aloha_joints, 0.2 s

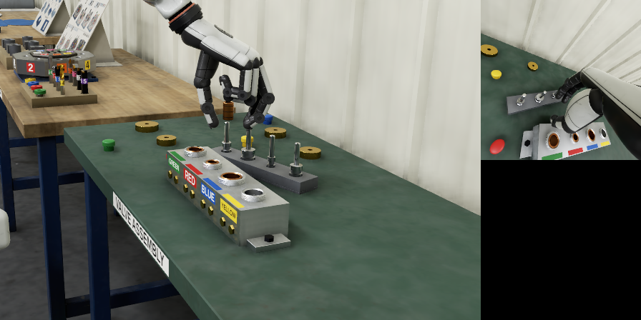R joints 42 1 108 -16 39 -2, 502 -385 970, 1 -2 -100, 69 -73 2, 45, tips 21 33 177, 34 100 178, 9 99 178, -14 57 94, -31 56 85. Torso joints 378. Base. Camera -371 -1202 1275, 71 64 -31, 68 -73 3
[0.731, 0.011, 1.883, -0.273, 0.674, -0.029, 0.33, 0.021, 0.033, 0.177, 0.034, 0.100, 0.178, 0.009, 0.099, 0.178, -0.014, 0.057, 0.094, -0.031, 0.056, 0.085, 0.378, 0.000, 0.000, 0.000]

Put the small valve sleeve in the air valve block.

[0.617, 0.031, 1.859, -0.384, 0.696, 0.142, 0.33, 0.021, 0.033, 0.177, 0.034, 0.100, 0.178, 0.009, 0.099, 0.178, -0.014, 0.057, 0.094, -0.030, 0.056, 0.084, 0.378, 0.000, 0.000, 0.000]
